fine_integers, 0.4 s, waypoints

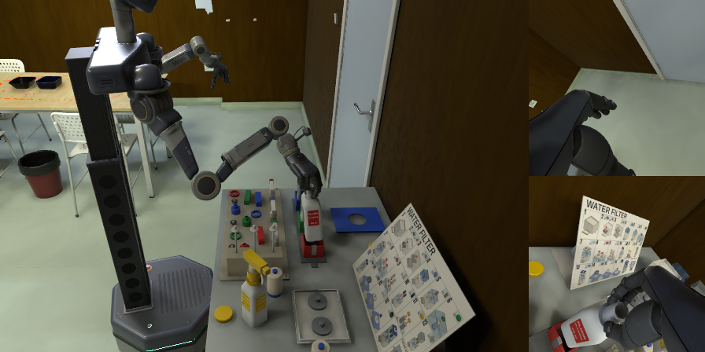R 543 -412 239, 9 -15 -98, 38 -91 18, 19, tips 15 30 124, 24 63 125, 6 65 125, -10 43 56, -22 41 51. L 412 500 313, 0 0 -100, -79 -62 0, 96, tips 15 12 123, 21 -106 124, 4 -106 125, -13 -107 122, -28 -104 102. Base. Camera 104 -1419 986, 23 82 -53, 96 -27 0
54284,-41204,23937,29120,5855,937,1916,1461,2992,12440,2417,6343,12548,601,6472,12488,-971,4308,5586,-2164,4148,5104,41190,49956,31311,28247,-13734,-25,9600,1507,1205,12307,2107,-10569,12422,401,-10622,12529,-1250,-10688,12155,-2810,-10438,10221,0,0,0

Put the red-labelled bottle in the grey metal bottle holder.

53873,-40590,22427,29113,5716,1026,413,1584,4381,12027,2218,5547,12330,589,5762,12182,-981,4333,5566,-2129,4149,5106,41177,49964,31313,28255,-13737,-22,9600,1506,1205,12307,2107,-10569,12422,400,-10622,12529,-1251,-10688,12155,-2811,-10438,10221,-5,-11,1
